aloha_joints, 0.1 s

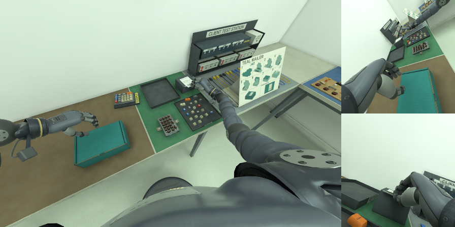R joints 34 22 7 39 122 -59 -99, 701 -333 888, 66 57 -49, 51 14 85, 0, tips 15 40 124, 20 51 125, 3 54 126, -13 54 122, -28 52 109. L joints 3 59 2 125 87 -66 -25, 430 251 995, 12 -17 -98, -56 80 -21, 31, tips 15 -24 124, 21 -70 125, 4 -70 125, -13 -70 122, -27 -73 109. Torso joints 725. Base. Head -15 54. Camera 120 -18 1427, 57 -15 -81, -26 -97 0
[0.059, 1.028, 0.036, 2.173, 1.512, -1.158, -0.441, 0.32, 0.015, -0.024, 0.124, 0.021, -0.070, 0.125, 0.004, -0.070, 0.125, -0.013, -0.070, 0.122, -0.027, -0.073, 0.109, 0.586, 0.390, 0.128, 0.674, 2.121, -1.021, -1.733, 0.00, 0.015, 0.040, 0.124, 0.020, 0.051, 0.125, 0.003, 0.054, 0.126, -0.013, 0.054, 0.122, -0.028, 0.052, 0.109, 0.725, 0.000, 0.000, 0.000, -0.261, 0.943]

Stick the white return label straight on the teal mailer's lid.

[0.065, 1.027, 0.030, 2.173, 1.510, -1.159, -0.438, 0.32, 0.015, -0.024, 0.124, 0.021, -0.070, 0.125, 0.004, -0.070, 0.125, -0.013, -0.070, 0.122, -0.027, -0.073, 0.109, 0.591, 0.390, 0.128, 0.662, 2.121, -1.024, -1.735, 0.00, 0.020, 0.075, 0.103, 0.019, 0.032, 0.114, 0.005, 0.038, 0.117, -0.012, 0.047, 0.119, -0.027, 0.049, 0.109, 0.725, 0.000, 0.000, 0.000, -0.260, 0.943]
